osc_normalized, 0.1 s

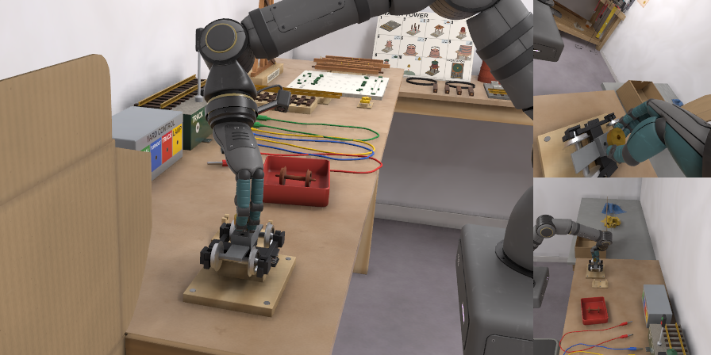R 457 162 91, 0 0 -100, -43 90 0, 22, tips 11 22 105, 18 57 106, 3 55 106. Base. Camera 274 865 404, 21 -92 -34, -97 -23 5

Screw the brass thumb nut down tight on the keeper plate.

[-0.001, 0.000, 0.002, 0.000, -0.001, -0.308, 0.84, 0.000, 0.000, 0.000, 0.001, -0.008, -0.001, 0.000, 0.000, 0.000, 0.000, 0.000, 0.000]
